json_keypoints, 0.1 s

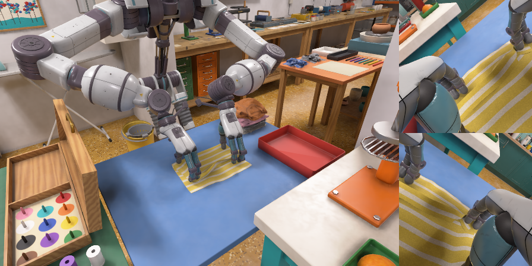R 678 -293 21, 2 0 -100, 100 -2 2, 96, tips 21 -1 153, 30 116 155, 6 114 154. L 701 -109 21, 2 0 -100, -98 21 -2, 81, tips 22 -5 153, 30 -105 154, 6 -106 154. Base. Camera 1302 -621 585, -73 46 -51, 55 83 -5
{"right": {"points": [676.0, -293.3, 141.3, 620.5, -292.3, 20.2, 736.1, -294.4, 22.4], "thumb": [21.4, -1.1, 153.2], "index": [29.6, 115.8, 154.6], "middle": [5.9, 114.0, 154.3]}, "left": {"points": [699.4, -108.8, 141.3, 652.3, -98.5, 20.5, 750.7, -119.2, 22.2], "thumb": [21.6, -4.6, 152.9], "index": [30.2, -105.3, 154.4], "middle": [6.0, -105.9, 154.4]}, "base": [0.0, 0.0, 0.000]}

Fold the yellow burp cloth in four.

{"right": {"points": [681.0, -293.2, 140.4, 618.8, -292.2, 19.7, 745.6, -294.4, 21.0], "thumb": [21.4, -6.0, 152.2], "index": [30.6, 121.3, 153.6], "middle": [6.4, 122.0, 154.3]}, "left": {"points": [702.3, -109.1, 140.3, 652.5, -98.3, 19.3, 756.6, -120.3, 21.3], "thumb": [21.6, -1.2, 152.9], "index": [30.2, -108.9, 154.4], "middle": [6.0, -109.5, 154.4]}}
